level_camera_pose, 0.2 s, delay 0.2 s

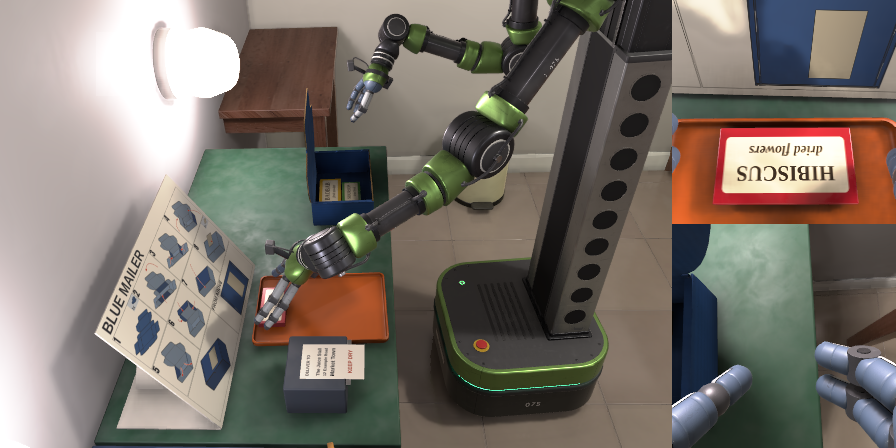R 14 817 1473, -50 87 -1, -1 0 100, 39, tips 0 -29 145, 12 28 146, -12 28 147. L -177 905 868, -62 79 1, 8 6 99, 126, tips 0 75 145, 12 -74 147, -12 -74 147. Base. Camera 953, -3 64 77, 100 5 0
R504704618450587499499500600039t500500500i500500500m500500500 L456726467438579501508506599126t500500500i500500500m500500500 B500500500

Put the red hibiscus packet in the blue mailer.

L456732467438579500507506600123t500495500i500505500m500505500
